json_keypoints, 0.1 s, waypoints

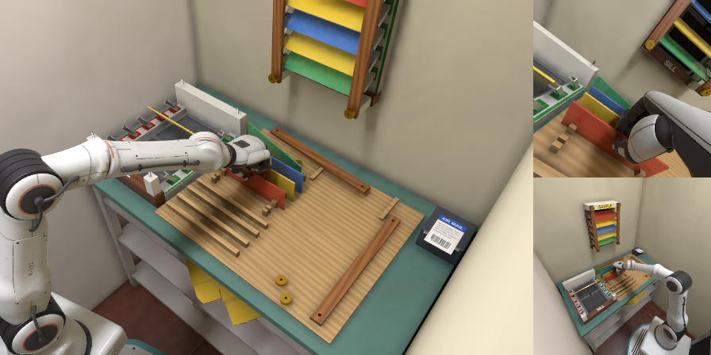R 710 -205 82, 20 -5 -98, 95 -24 21, 3, tips 22 53 177, 34 77 179, 9 77 178, -14 57 94, -30 56 84. Base. Camera -129 -638 1034, 64 28 -72, 42 -91 2
{"arm": {"points": [685.5, -198.6, 199.3, 699.1, -202.4, 79.6, 720.7, -207.9, 84.4], "thumb": [21.6, 52.6, 177.1], "index": [34.1, 76.6, 178.7], "middle": [8.9, 76.9, 178.4], "ring": [-14.1, 56.9, 93.7], "little": [-30.1, 55.7, 84.4]}, "base": [0.0, 0.0, 0.000]}

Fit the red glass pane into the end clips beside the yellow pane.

{"arm": {"points": [685.9, -199.5, 200.5, 700.0, -203.3, 80.9, 719.0, -208.1, 85.0], "thumb": [24.6, 79.6, 166.1], "index": [31.1, 65.6, 172.7], "middle": [7.9, 66.9, 171.4], "ring": [-14.1, 56.9, 89.7], "little": [-30.1, 55.7, 80.4]}, "base": [0.3, 0.2, 0.000]}
